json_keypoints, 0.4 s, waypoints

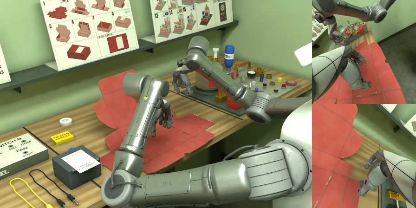R 741 -202 912, -14 3 -99, 97 -22 -14, 27, tips 15 21 122, 17 81 123, 7 47 81, -11 43 71. L 605 60 902, 0 0 -100, -21 98 0, 63, tips 12 -11 134, 25 -90 135, 6 -91 135, -11 -91 131. Base. Camera -261 893 1573, 66 -62 -43, -69 -72 -2
{"right": {"points": [757.5, -205.6, 1030.5, 718.4, -196.5, 914.9, 764.0, -206.9, 908.3], "thumb": [14.8, 20.6, 121.9], "index": [16.5, 80.8, 123.4], "middle": [6.5, 47.3, 80.6], "ring": [-10.5, 43.3, 71.3]}, "left": {"points": [605.2, 59.9, 1021.8, 596.5, 100.2, 901.7, 614.2, 19.3, 901.9], "thumb": [12.2, -11.4, 133.8], "index": [25.0, -90.1, 135.4], "middle": [6.4, -90.9, 135.3], "ring": [-11.3, -91.3, 131.2]}, "base": [0.0, 0.0, 0.000]}

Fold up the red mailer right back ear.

{"right": {"points": [759.3, -199.2, 1000.4, 722.0, -189.7, 884.3, 767.7, -201.9, 878.4], "thumb": [14.4, 20.6, 121.9], "index": [16.5, 80.3, 123.4], "middle": [6.5, 47.3, 80.7], "ring": [-10.5, 43.3, 71.2]}, "left": {"points": [655.8, 52.1, 995.3, 648.4, 91.5, 875.9, 663.2, 16.3, 874.8], "thumb": [12.2, -14.9, 133.8], "index": [25.0, -88.6, 135.4], "middle": [6.4, -90.0, 135.3], "ring": [-11.3, -89.3, 131.2]}}
